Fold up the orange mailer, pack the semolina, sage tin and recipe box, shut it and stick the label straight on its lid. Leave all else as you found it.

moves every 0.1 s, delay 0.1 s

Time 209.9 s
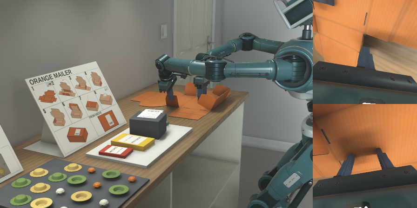C516 R560636753499600500457499410059e623564791 L521625721519590539461544419000e560574644

L512506527492500504500e503491525
L511511525493500503500
L509516521494500503500
L507520517495500503500
L505523512
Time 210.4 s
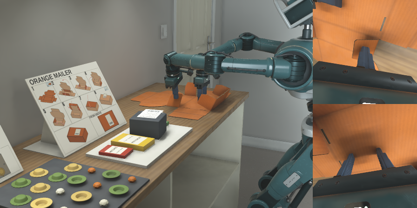C516 R560636753499600500457499410059e623564791 L527629734512596525458528413000e561572659

L502519508499500500500
L499499502
L495476498
L494464496
L494465495499500500500
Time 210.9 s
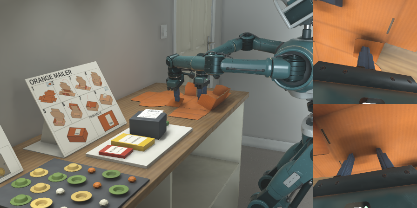C516 R560636753499600500457499410059e623564791 L528627736511597524458526413000e562569660

L491474492493500503500
L487482489488500507500
L485487488485500509500
L485489489486500508540
L483499495491500505540
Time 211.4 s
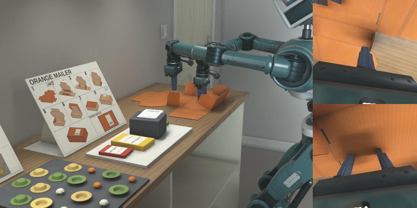C516 R560636753499600500457499410059e623564791 L523615731503600509457509410000e563562664

L481510501496500502540
L487511502499500500538
hold
L498501501
hold
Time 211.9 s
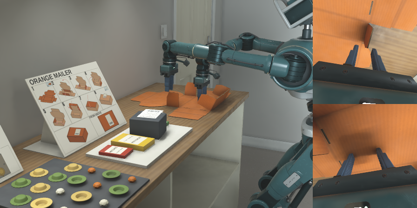C516 R560636753499600500457499410059e623564791 L517617730499600501457500410039e566563672

hold
L498511501
L497521501
L497526500
L497524500500500500460
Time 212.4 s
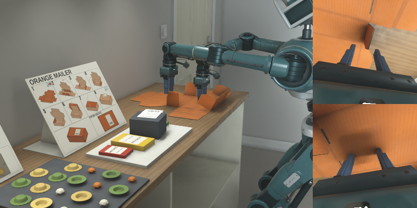C516 R560636753499600500457499410059e623564791 L517622730498600501457500410050e566567673

L498515500500500500460
L499506501500500500460
L499502501500500500461
hold
hold
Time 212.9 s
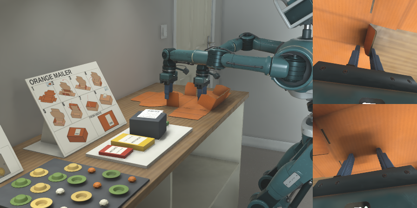C516 R560636753499600500457499410059e623564791 L516627730498600501457500410017e565568673

hold
hold
L499500499499500499500
L507493495498500496500
L516486491496500494500
